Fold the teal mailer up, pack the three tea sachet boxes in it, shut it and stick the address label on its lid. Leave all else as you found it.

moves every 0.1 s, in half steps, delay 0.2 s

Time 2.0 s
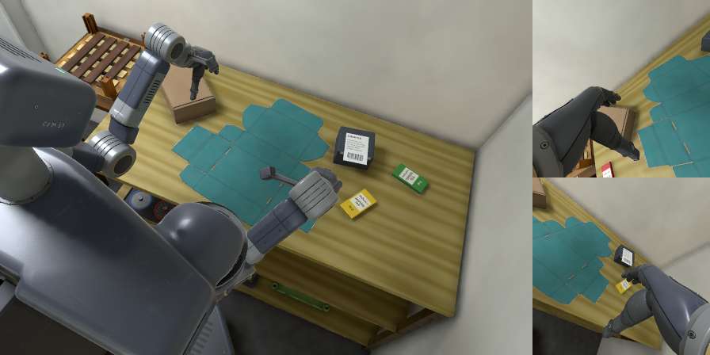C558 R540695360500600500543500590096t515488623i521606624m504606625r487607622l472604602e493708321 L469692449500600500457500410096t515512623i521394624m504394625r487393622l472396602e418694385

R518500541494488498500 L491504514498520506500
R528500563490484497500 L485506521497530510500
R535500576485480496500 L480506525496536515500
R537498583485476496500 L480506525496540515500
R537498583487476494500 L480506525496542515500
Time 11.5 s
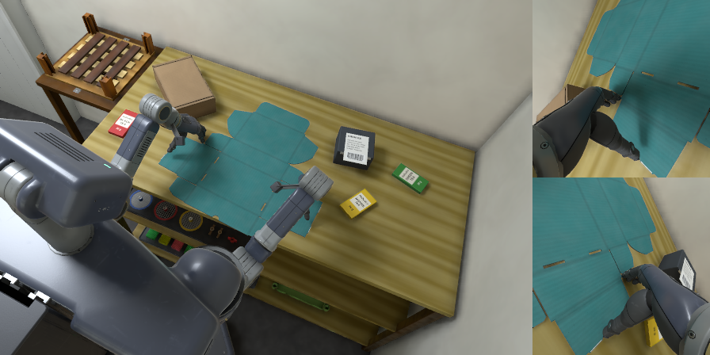C558 R548757391513597480499520598096t515488623i521606624m504606625r487607622l472604602e500743331 L449757441477597498420481443096t515512623i521394624m505393625r487393622l472396602e403744376

R492504494 L484504484497496503500
R500504497 L490504497i501501500
R507504501 L492504506m500504501
R515504504 L490504515
R517504504m500500501 L490504518
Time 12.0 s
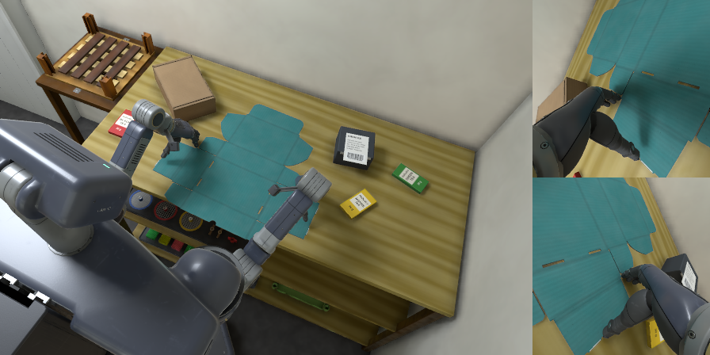C558 R547756391514597481495520598096t515488623i522606624m505605625r487607622l472604602e500744331 L446757438477597498421480441096t515512623i522395624m505394625r487393622l472396602e402745374

R516504503m499501500 L493504515i499499500m498501500
R512506502m498502500 L494504511
Lm498498500
R503504500m497503500
Rm497504500 Lm498497500
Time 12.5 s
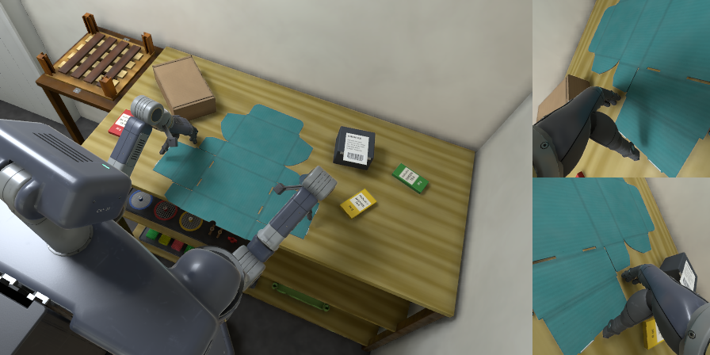C558 R550757392514597481495520598096t515488623i522606624m505604625r487607622l472604602e501742332 L444757441477597498422480441096t515512623i521394624m504397625r487393622l472396602e402744376

Lm498497500
R502504501m498504500 L502504504m499496500
R502506510 L508504509
R499506517m499504500 L515504510m499495500
R492506516 L520506504m500494500
R485506511m500506500 L521506497
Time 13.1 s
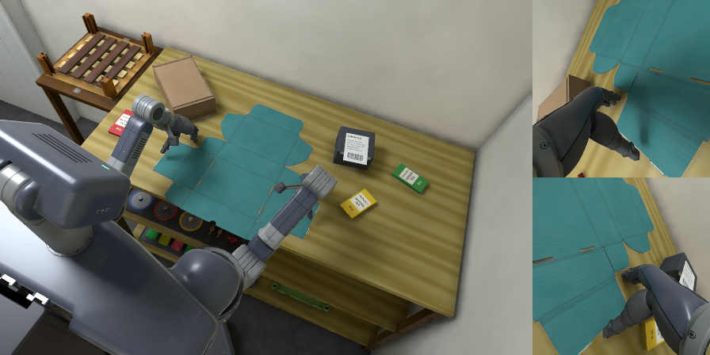C558 R550757394514597481495520598096t515488623i522606624m503604626r487607622l472604602e502742334 L446757442476597498422480441096t515512623i521394624m503397625r487393622l472396602e403744377

R484506507 L516506493m501493500
R488504505m502506499 L511504493m502493499
R492502504m503506499 L507502495497502500500
R493494502497498503500 L505494497496502499500i502499500m503494499
R493484502499500507500m503504499 L505482497495502496500
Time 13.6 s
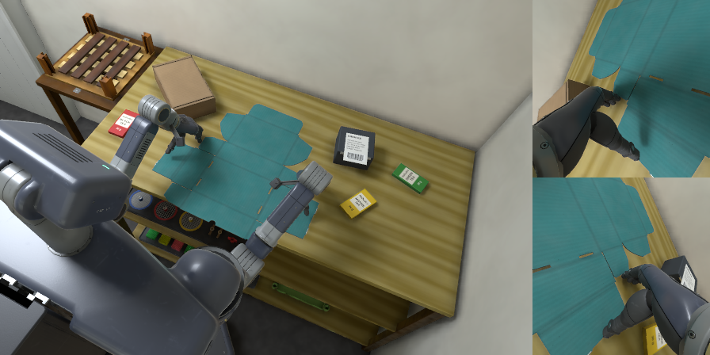C558 R548756396514597481496520598096t515488623i520604625m502607625r487607622l472604602e501742334 L449757442477597498422480441096t515512623i519396625m502393625r487393622l472396602e404743377

R493472502504500514500i502503499m501500500 L507472495493500489500i503497499m501500500
R489466501509502523500i502504499m500496501 L509466492488498480500i504496499m500504501
R483464504511502530500i503506498m499496501 L512464492485498472500i504495498
R480468509512502536500i504507498 L519468490482498469500i505493498
R471476513510502535500i505508497 L527474486482498469500i505492498
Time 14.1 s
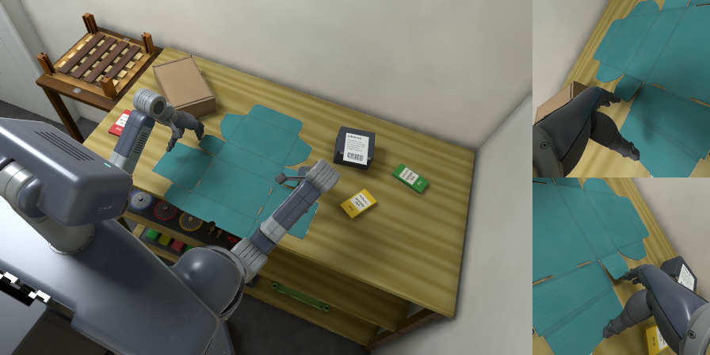C558 R545750396498599485496515599096t515488623i517602625m504608625r487607622l472604602e503739338 L451750441490599489421485440096t515512623i518398625m505392626r487393622l472396602e405742380

R459484518510500529500i505509497m500499500 L539482481482500472500i506491497
R445494525506498518500i506510497 L553494474i507490497
R435510532496496499500 L565510468497506503500i507490497
R432530535486494483500i507509497 L570528469505506519500i505492497
R441538534481494473500i502500500 L563536477510504532500i501499500
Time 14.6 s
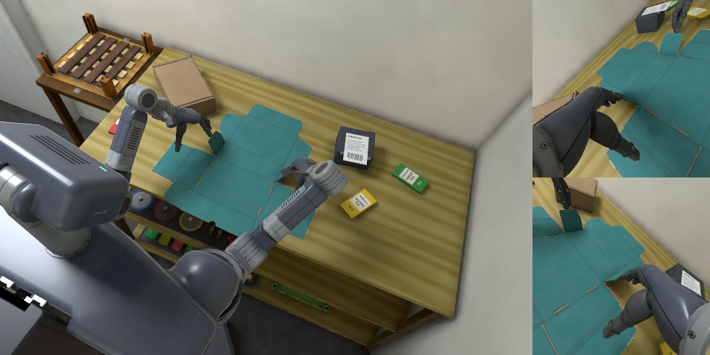C558 R534743401481598495497504600096t515488623i523612622m504606626r487607622l472604602e501738340 L462743434509598481420496440096t515512623i526389622m504393626r487393622l472396602e408741379

R447528529484496469500i500496502 L558526478514504533500i500502501
R451516519489496470500i499497501 L547516474517504530500i500503501
R457516511490496474500i499497501 L535516474515504523500i499503501
R468520510493496481500i499497501 L525520482510504516500i498503501
R481522507496496489500i499497501 L518520491507504511500i498503501
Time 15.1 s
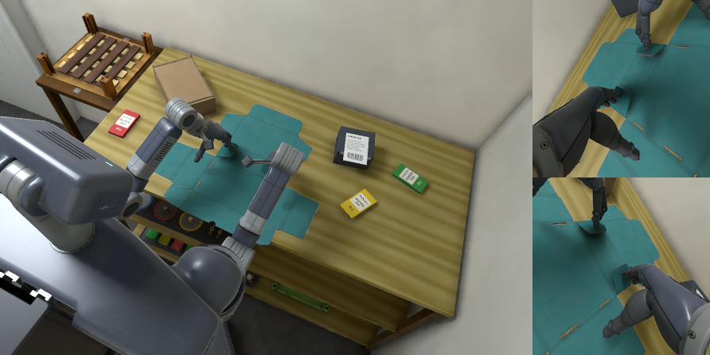C558 R521751408507598482496518598096t515488623i524609623m504606626r487607622l472604602e494741337 L476751429482598493421482441096t515512623i525391623m504393626r487393622l472396602e414740379

R491516505498498493500i499497501 L511516496503502505500i497502501
R493508502i499498501 L505508497502500504500i497502501
Ri499499500 L501506498500500503500
L500506500
Ri500499500 Li499499499m500501499
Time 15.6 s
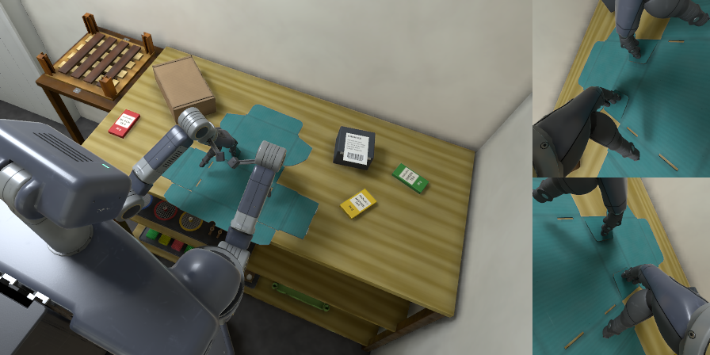C558 R519754409513597481496520598096t515488623i521606624m504606626r487607622l472604602e492742336 L478754428477597498422480441096t515512623i521395625m504393626r487393622l472396602e416739378

Ri500498501
Ri500497501
Ri500496501
Ri501495501 Li500496498
hold
Ri501494502 Li500495498
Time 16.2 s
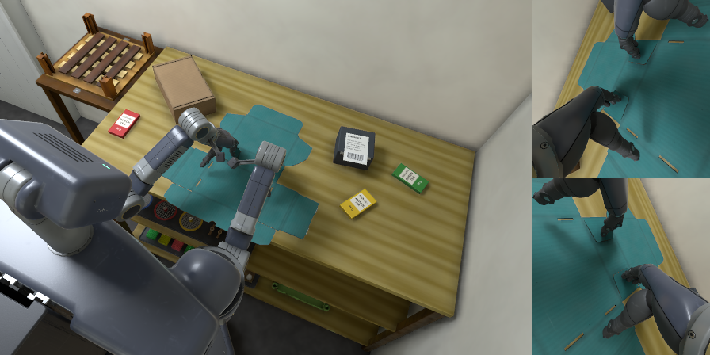C558 R518754410513597482496519598096t515488623i521604624m504606626r487607622l472604602e492742336 L479754428477597498421480442096t515512623i521397625m504394625r487393622l472396602e415739378

Ri501492502
Ri501491502 Li500494498
R505502494i501490502 L492500501
R515490489i501491502 L482488506i500494497
R527474483i500493502 L471472513
R541456479i500496501e514484524 L459456518
R553452471 L445452522
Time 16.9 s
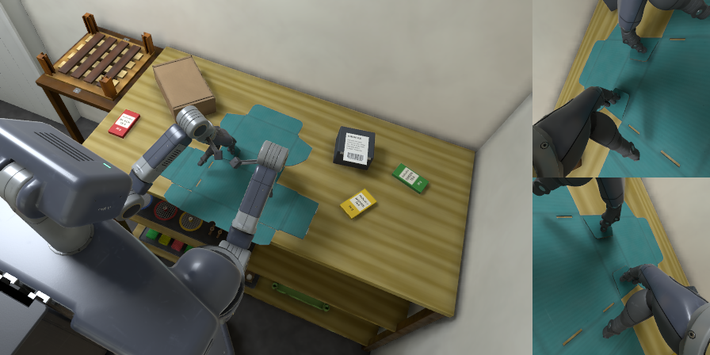C558 R522752408513597480496520598096t515488623i521594627m504606626r487607622l472604602e493742337 L475752430476597497422479442096t515512623i521393624m504394625r487393622l472396602e415739379

R564456467i500508499 L432456529i500499500
R569466458i500513498 L423468524498500499500i501500500
R561480442499500504500i500512497 L417482509497500497500
R549494426499502507500 L412494490494498498500
R534504412499502507500 L408502470493498496500
